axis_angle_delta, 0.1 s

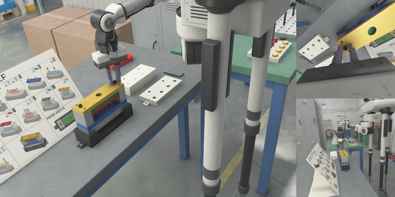R 554 72 160, 0 0 -100, 36 93 0, 21. Base. Camera -157 702 698, 55 -62 -56, -79 -61 -10

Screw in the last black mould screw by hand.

rotation: 0.00 0.00 1.00 32.0
base: 0.0 0.0 0.0
